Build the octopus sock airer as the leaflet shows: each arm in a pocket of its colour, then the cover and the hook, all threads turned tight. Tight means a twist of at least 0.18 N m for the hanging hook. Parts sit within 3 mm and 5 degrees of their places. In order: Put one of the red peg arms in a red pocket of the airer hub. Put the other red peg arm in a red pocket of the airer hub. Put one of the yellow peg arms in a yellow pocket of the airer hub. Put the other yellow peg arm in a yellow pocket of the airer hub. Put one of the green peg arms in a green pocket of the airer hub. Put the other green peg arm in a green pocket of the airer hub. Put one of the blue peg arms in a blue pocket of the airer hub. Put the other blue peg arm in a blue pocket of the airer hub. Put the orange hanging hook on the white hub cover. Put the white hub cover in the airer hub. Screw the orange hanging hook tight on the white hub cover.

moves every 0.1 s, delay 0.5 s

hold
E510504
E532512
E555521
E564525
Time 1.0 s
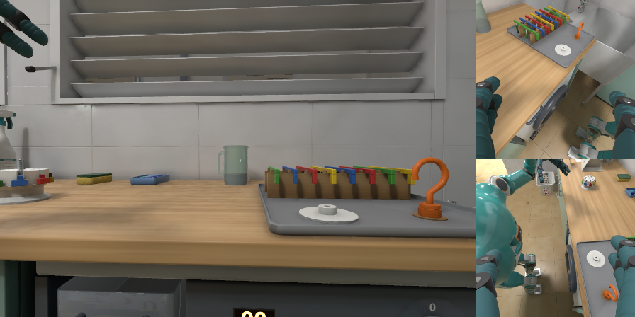C501 R563434289419558505508502600126t500425646i512574647m488574647e634462252 L446464299573557538552490415126t500575645i512426647m488426647e367493258 E498501

E551520
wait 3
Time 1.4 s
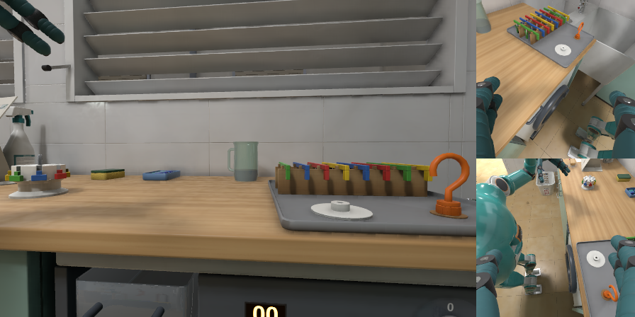C502 R567433284420558511515502599126t500425646i512574647m488574647e635461242 L451463303575557533546490412126t500575645i512426647m488426647e370493267 E502502

hold
hold
hold
hold
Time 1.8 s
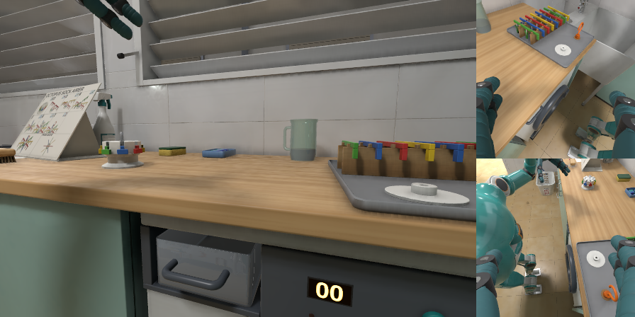C507 R577432269423558527535502594126t500425646i512574647m488574647e635460214 L467462310580557517527490404126t500575645i512426647m488426647e380491292 E513507

E489506
E468518
E448528
E445530
E461521
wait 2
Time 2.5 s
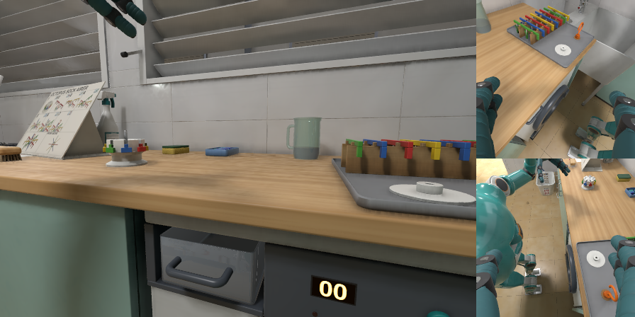C507 R577432269423558527535502594126t500425646i512574647m488574647e635459214 L467462310580557517527490404126t500575645i512426647m488426647e380491291 E513507

hold
hold
hold
hold
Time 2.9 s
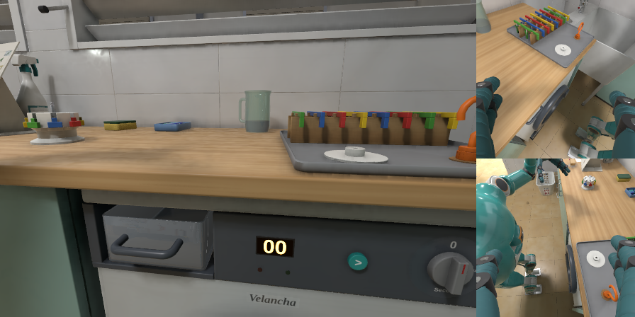C514 R567429284419558511515502599126t500425646i512574647m488574647e635457242 L451459302575557533546490412126t500575645i512426647m488426647e370488266 E501514

B501500499
B510499496
B524498489
B539497482
B550496477
B556495474
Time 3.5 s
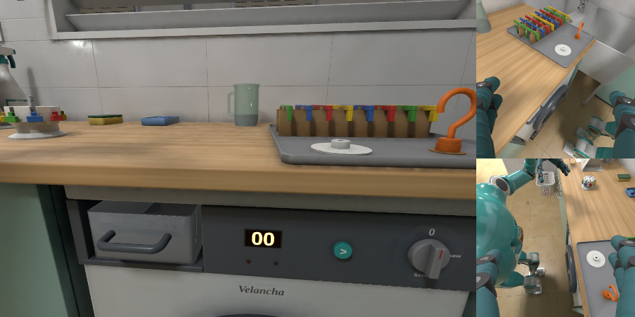C515 R565429286419558508512502599126t500425646i512574647m488574647e635457246 L449459300574557535549490413126t500575645i512426647m488426647e369488262 E500514

B556495474
B550496477
B540497481
B527498487
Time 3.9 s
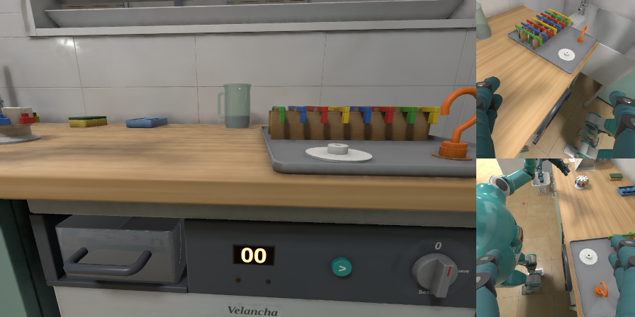C515 R565429285419558509512502599126t500425646i512574647m488574647e634457244 L449459300574557535549491413126t500575645i512426647m488426647e368488259 E500514

hold
hold
hold
hold
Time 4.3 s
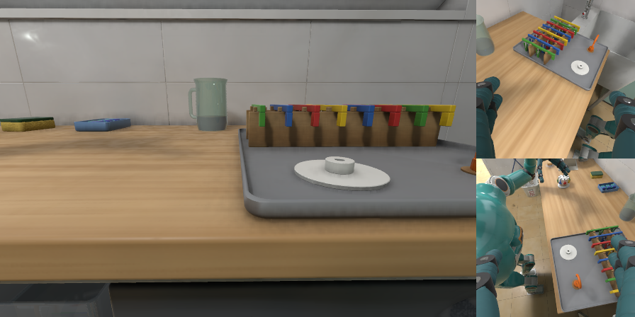C515 R565429286419558508512503599126t500425646i512574647m488574647e634457244 L449459301574557535548490413126t500575645i512426647m488426647e368488258 E500514

hold
hold
hold
hold
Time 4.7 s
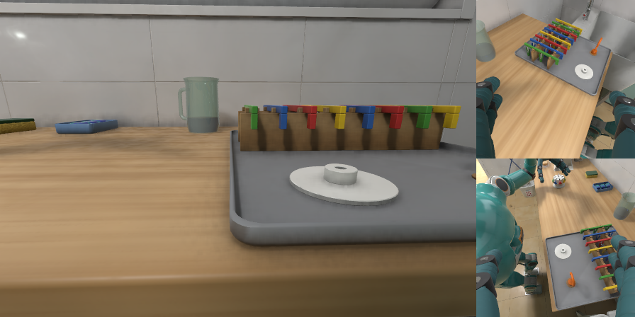C515 R565429285419558508512502599126t500425646i512574647m488574647e635457246 L449459300574557535548490413126t500575645i512426647m488426647e369488263 E500514

hold
hold
R500497499e499500505 L500497499
R500489497501500500500e497499513 L500488498501500500500e498487495
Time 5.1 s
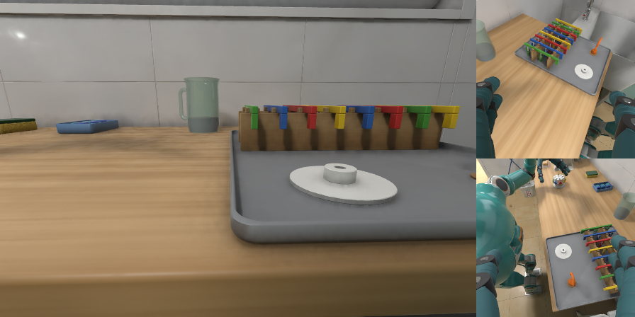C515 R565429286419558508512502599126t500425646i512574647m488574647e635457245 L449459301574557535549490413126t500575645i512426647m488426647e369488262 E500514

R500481497e494495520 L500480498e497478491
R500479499e491494525 L500480499e498476489
R500486502e489498526 L500487501e499482490
R500497504499500500500e489506524 L500498503499500500500e498492493
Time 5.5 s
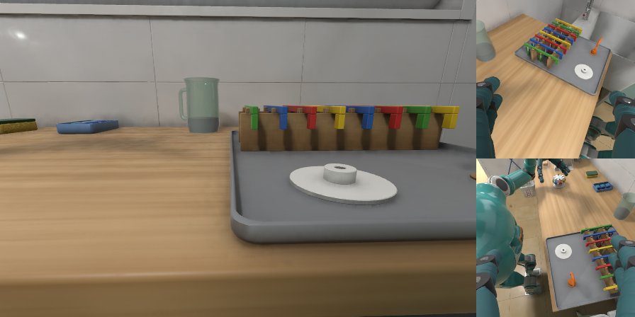C515 R565429286419558508512502599126t500425646i512574647m488574647e635457245 L449459300574557535548490413126t500575645i512426647m488426647e369488262 E500514

R500502504e493507516 L500503503499500500500
R500502501499500500500
hold
R500499499
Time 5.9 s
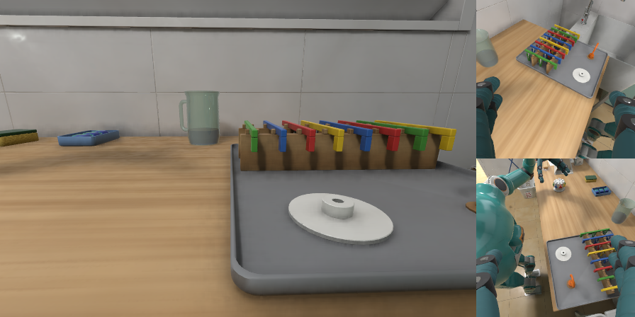C515 R565429283419558509512501599126t500425646i512574647m488574647e632463252 L449459299574557536549492413126t500575645i512426647m488426647e368488258 E500514

Rt500503500i500497500m500497500 L500499499499500499500t500497500i500504500m500504500
R498499504494498504500t500512500i500489500m500489500e503499494 L501499499494499496500t500488500i500512500m500512500
R497499507485495508500i500488500m500488500e502500496 L502497498487498492500t500488500i500512500m500512500
R495498512474491515500t500510499i500489499m500489499e495509510 L503495496477497486500t500490500i500511500m500511500
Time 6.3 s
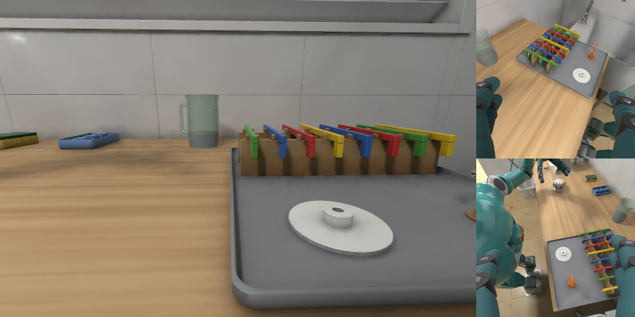C515 R565431284419558508512503599126t500425646i512574647m488574647e629466259 L449461299574557535548490413126t500575645i512426647m488426647e367487256 E500514

R491498517465488521500t500507499i500490499m500490499e488523523 L505494495467496480500t500493500i500511500m500511500
R487500521459487524500t500506500i500489500m500489500e485534525 L507494495460495477500t500494500i500511500m500511500
R483501522456487526500t500506500i500488500m500488500 L509495495457495476500t500494500i500511500m500511500
R479500521454488525500t500506500i500487500m500487500 L512494495457496476500t500494500i500511500m500511500
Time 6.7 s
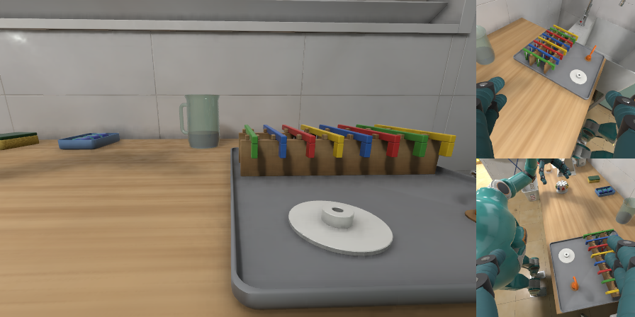C515 R565430285417556503510509599116t500433646i512566647m488566647e630466258 L450460299576556532549483414116t500568646i512434647m488434647e368488256 E500514

R475502522453489523500t500508500i500488500m500488500 L516497496456497477500t500493500i500511500m500511500
R469503524452490519500t500508500i500488500m500488500 L520499498456497477500t500492500i500511500m500511500
R463506526451490515500t500509500i500488500m500488500 L525502501456497477500t500491500i500512500m500512500
R453511527449491507500t500509500i500488500m500488500 L535507506457496476500t500491500i500512500m500512500
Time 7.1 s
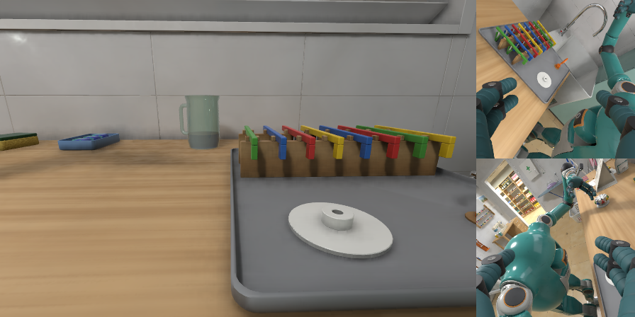C515 R560430291408518467483558580094t500442646i512553647m488553647e626475265 L453458296590542512540431440094t500558646i512447647m488447647e368491256 E500514

R446516528448493499500t500509500i500488500m500488500 L543513512458494475500t500491500i500512500m500512500
R447523526448498494500t500509500i500488500m500488500 L551518518463491476500t500491500i500513500m500513500
R451529523449503491500t500512500i500488500m500488500 L557523524469489479500t500489500i500513500m500513500
R465531518454507493500t500512500i500495500m500495500 L552524524477488485500t500488500i500506500m500506500
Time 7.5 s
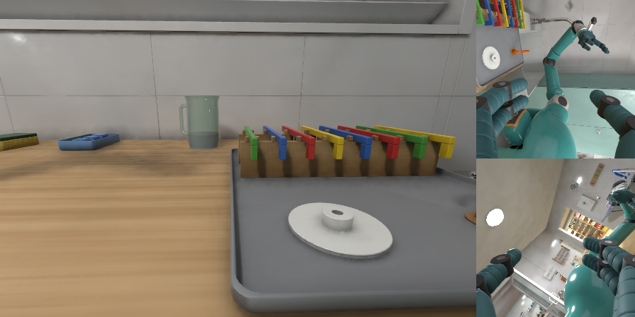C515 R548429301417461460451585520071t500451646i512539647m488539647e618496270 L460456295599511498511401500072t500550646i512460647m488460647e370500253 E500514

R478530515460509497500t500512500i500495500m500495500 L545522523482489490500t500487499i500506499m500506499
R485529512464510500500t500512500i500497500m500497500 L539520521484490493500t500487499
R494527511467510501500t500503500i500499500m500499500 L535519520482490496500t500497499i500504499m500504499e503454542
R503526510469509501500t500507498i500492498m500492498 L530518520480491498500t500490496i500510497m500510497e509455542
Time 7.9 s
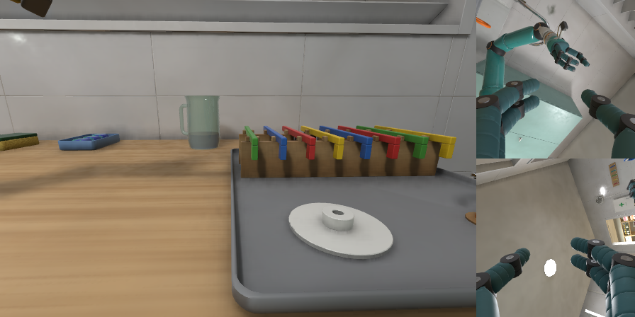C515 R526437314419442493452573451046t500462646i512524647m488524647e615506268 L480462302597477511475420555047t500539646i512475647m488475647e375513251 E500514

R507525509470509501500t500504500i500499500m500499500 L529519522478491500500t500495500i500501500m500501500e519469538
R512526509466511499500t500508498i500495499m500495499e510491490 L528516521472490501500t500497501i500499501m500499501e526471538
R521529511460514495500t500516494i500489496m500489496 L526515519463489502500t500499502e530463539
R527530511456517490500t500502500i500499500m500499500 L523514516457488502500t500494498i500505499m500505499e532456538
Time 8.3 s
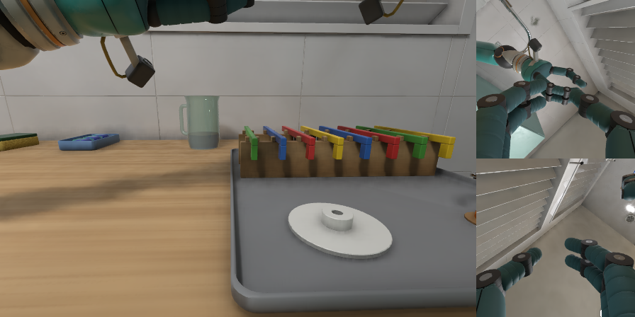C515 R516450321419453535447536424025t500476646i512518647m488518647e619507261 L499471312589469533454444569025t500524645i512482646m488482646e380511262 E500514

R532526511456519486500t500497502i500505501m500505501 L517510512454486502500t500499500i500499500m500499500e534454533
R534523511457520483500 L510506509454484503500
R534519511459520481500t500496502 L506503506457483503500
R533517509461519479500i500502501m500502501 L504501504459481503500
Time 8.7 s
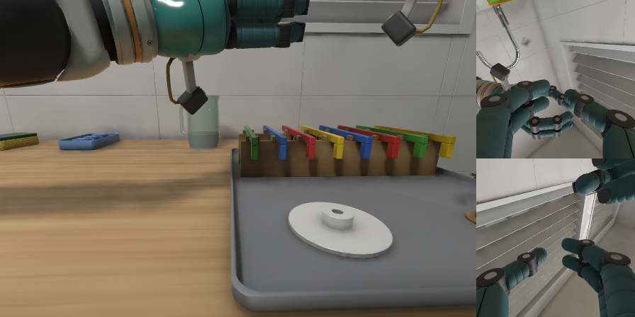C515 R520462325426478564435497424015t500482644i512514646m488514646e622506256 L511479322582485555443473578018t500519645i512484646m488484646e388496279 E500514

R531516508462517477500 L502500502462479504500
R529514508464515476500 L501498501465478504500
R522510506472512480500 L500499500473482504500
R514506504481509486500e478488523 L500499499482488503500
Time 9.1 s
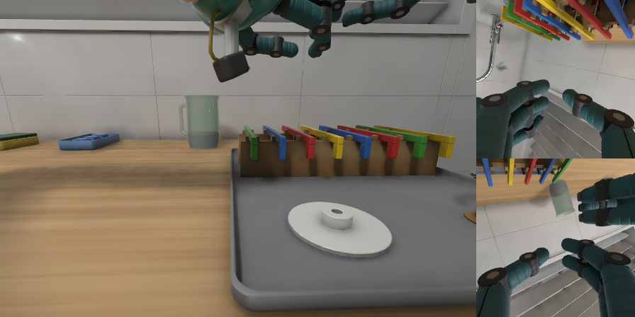C515 R535474331450539577414474457015t500483645i512516646m488516646e630478257 L517483327568528567427521565016t500517645i512484646m488484646e402478293 E500514

R507503502491505493500 L500499499492494501500
L500500500498498500500
hold
hold
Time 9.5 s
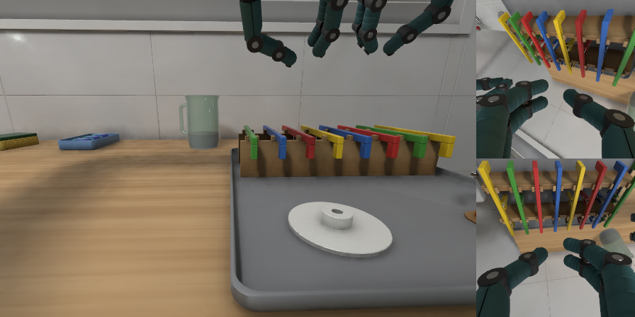C515 R548482334487585551401491490018t500482646i512517647m488517647e619464273 L518483327546565560412542522018t500518645i512483646m488483646e417465299 E500514

R499508502492499499500e495496504
R498518503483499499500e489493509
R498530505476500499500e483494514
R498540505472500498500e479501518
R498536504480499499500e484501513
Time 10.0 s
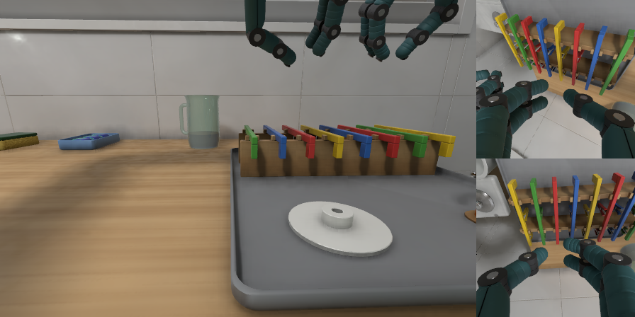C515 R552483334498591541400499496018t500482646i512517647m488517647e613460279 L518483327541572556410543510018t500518645i512483646m488483646e422462300 E500514

R499527502490499499500e493504506
R501513500 L500499499
hold
hold
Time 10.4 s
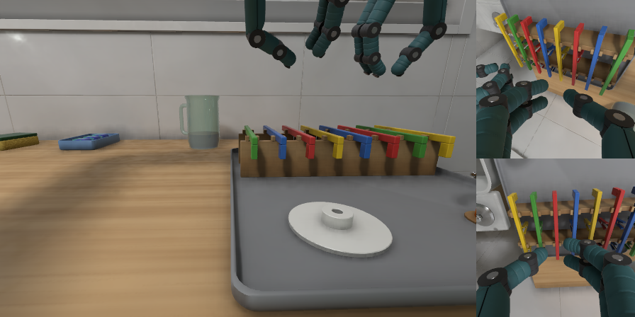C515 R551491335499598519400500496018t500482646i512517647m488517647e609458283 L518484327541572556410543510018t500518645i512483646m488483646e422462300 E500514

hold
R499509507500501500500
R499518512
R499522510
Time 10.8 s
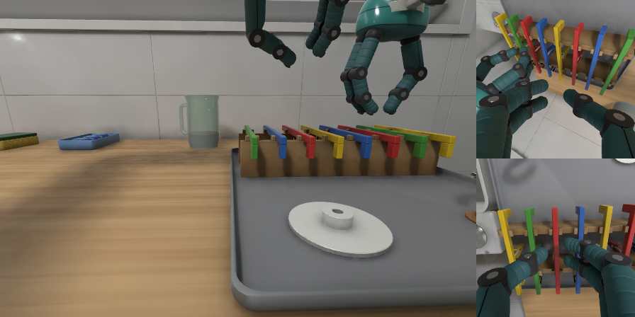C515 R551503335501600500400500495018t500482646i512517647m488517647e605460286 L518483327541572556410543510018t500518645i512483646m488483646e422462300 E500514

R499519505500500501500
R500512501
hold
hold
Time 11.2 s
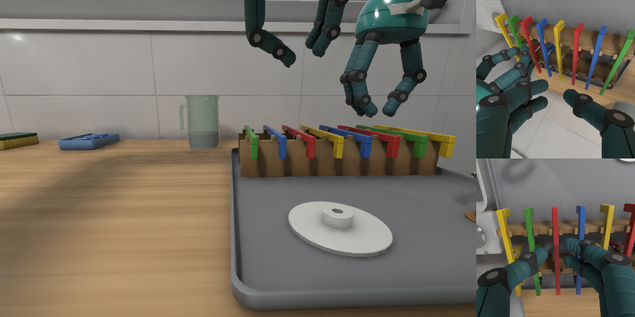C515 R551504336500600500400500496018t500482646i512517647m488517647e604460287 L518483327541572556410543510018t500518645i512483646m488483646e422462300 E500514

R500500500
Rt500505500i500496500m500496500
Ri500495500m500495500
Rt500506500i500495500m500495500
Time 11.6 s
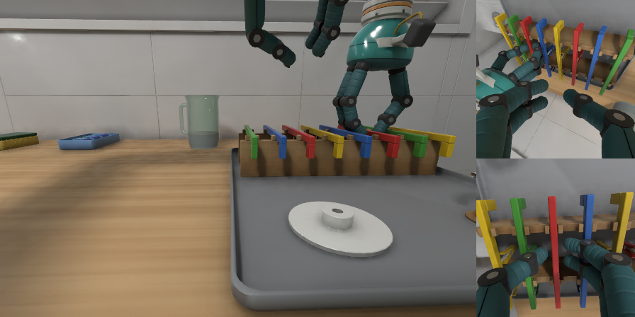C515 R550512339500600500400500496018t500482646i512517647m488517647e604464288 L518483327541572556410543510018t500518645i512483646m488483646e422462300 E500514

Rt500505500i500495500m500495500
Rt500505500i500495500m500495500
Rt500503500i500494500m500494500
Rt500503499i500498499m500498499
Rt500507496i500495497m500495497
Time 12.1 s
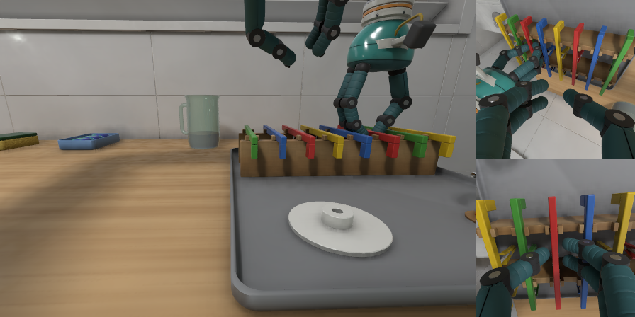C515 R550512339500600500400500496012t500485646i512515647m488515647e604464288 L518483327541572556410543510018t500518645i512483646m488483646e422462300 E500514

Rt500511494i500493496m500493496
Rt500512494i500492496m500492496
hold
Rt500510496m500492497
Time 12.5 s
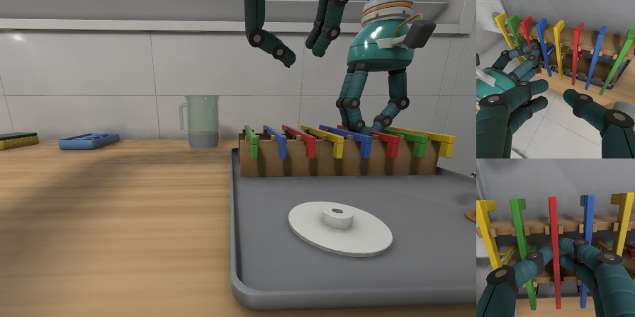C515 R550512339500600500400500496005t500488646i512510648m488510648e604464288 L518483327541572556410543510018t500518645i512483646m488483646e422462300 E500514

Ri500492497
hold
hold
hold
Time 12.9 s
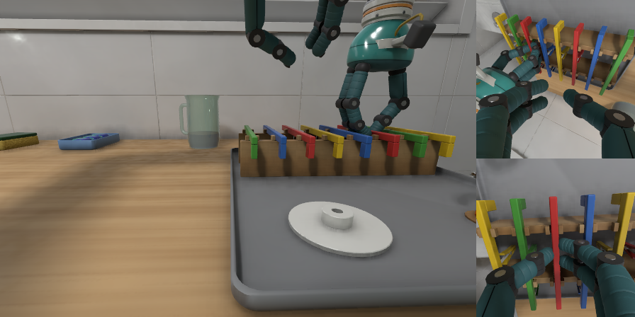C515 R550512339500600500400500496003t500490645i512510646m488510646e604464288 L518483327541572556410543510018t500518645i512483646m488483646e422462300 E500514

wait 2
R500498500
R500489500
R500477500
R500466500
R501459500501502500500e496475499
R505460499504512500500e502470493
